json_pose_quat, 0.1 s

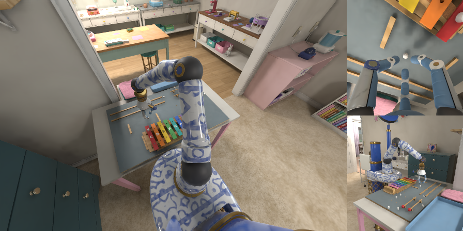R 535 53 70, 0 0 -100, 1 100 0, 30, tips 0 -23 147, 20 11 146, -20 11 146. Base. Camera 6 117 720, 53 -27 -80, -46 -89 0
{"arm": {"position": [0.535, 0.053, 0.070], "rotation": [0.001, -0.003, -1.000, 0.000], "gripper": 0.030, "thumb": [0.000, -0.023, 0.147], "index": [0.020, 0.011, 0.146], "middle": [-0.020, 0.011, 0.146]}, "base": [0.000, 0.000, 0.000]}

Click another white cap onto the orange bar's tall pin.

{"arm": {"position": [0.534, 0.054, 0.040], "rotation": [0.000, -0.003, -1.000, 0.000], "thumb": [0.000, -0.023, 0.146]}}
